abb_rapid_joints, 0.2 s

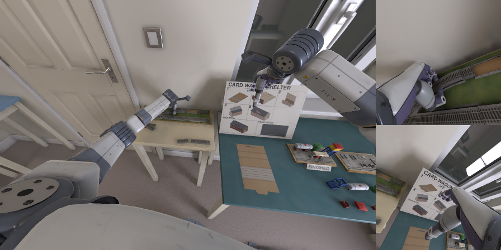R joints 86 31 -67 97 -124 94 -122, 616 -102 307, 0 0 -100, 100 0 0, 96, tips 15 -12 123, 21 106 124, 4 106 125, -13 107 122, -28 104 102. L joints 52 27 -45 58 21 -63 49, 734 323 9, 1 1 -100, -90 -43 -2, 11, tips 18 -29 106, 18 -64 108, 6 -45 63, -10 -43 56, -22 -41 51. Torso joints 658. Camera 125 25 608, 64 21 -74, 31 -95 0
T_ROB_R: MoveAbsJ [86.2,30.5,-67.0,97.2,-124.0,93.5,-121.6], vmax, fine, tool0;
T_ROB_R: g_MoveTo 96.0;
T_ROB_R: Set_thumb [15.0,-12.0,123.1];
T_ROB_R: Set_index [21.1,105.6,124.2];
T_ROB_R: Set_middle [4.0,106.3,125.3];
T_ROB_R: Set_ring [-12.5,106.7,121.6];
T_ROB_R: Set_little [-28.1,104.4,102.2];
T_ROB_L: MoveAbsJ [51.5,27.2,-45.4,57.6,21.4,-63.0,49.3], vmax, fine, tool0;
T_ROB_L: g_MoveTo 11.1;
T_ROB_L: Set_thumb [17.8,-28.7,106.4];
T_ROB_L: Set_index [17.5,-64.5,107.9];
T_ROB_L: Set_middle [6.3,-45.2,62.5];
T_ROB_L: Set_ring [-10.3,-43.1,55.7];
T_ROB_L: Set_little [-21.9,-41.4,51.0];
Set_torso [657.7];

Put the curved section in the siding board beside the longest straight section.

T_ROB_L: MoveAbsJ [51.0,27.5,-45.1,57.9,21.8,-62.4,49.3], vmax, fine, tool0;
T_ROB_L: g_MoveTo 0.0;
T_ROB_L: Set_thumb [18.4,-35.3,103.8];
T_ROB_L: Set_index [18.7,-56.5,104.3];
T_ROB_L: Set_middle [6.3,-44.8,62.7];
T_ROB_L: Set_ring [-10.1,-42.6,55.7];
T_ROB_L: Set_little [-21.3,-41.0,51.8];
